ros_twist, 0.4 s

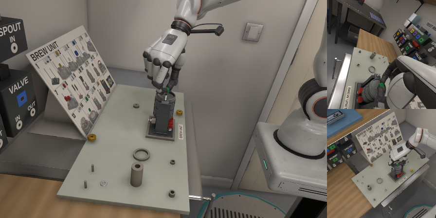R 555 50 1013, 0 0 -100, 40 91 0, 3, tips 24 49 154, 26 81 157, 9 64 89, -14 60 80, -31 59 72. Base. Camera 497 716 1342, 7 -86 -51, -98 -15 12

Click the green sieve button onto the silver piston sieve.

twist: {linear: {x: 0.000, y: -0.004, z: -0.005}, angular: {x: 0.00, y: 0.00, z: 0.00}}
gripper: {position: 0.000}
thumb: {thumb_x: 0.000, thumb_y: 0.000, thumb_z: 0.000}
index: {index_x: 0.000, index_y: 0.000, index_z: 0.000}
middle: {middle_x: 0.000, middle_y: 0.000, middle_z: 0.000}
ring: {ring_x: 0.000, ring_y: 0.000, ring_z: 0.000}
little: {little_x: 0.000, little_y: 0.000, little_z: 0.000}
cmd_vel: {linear: {x: 0.000, y: 0.000}, angular: {z: 0.000}}
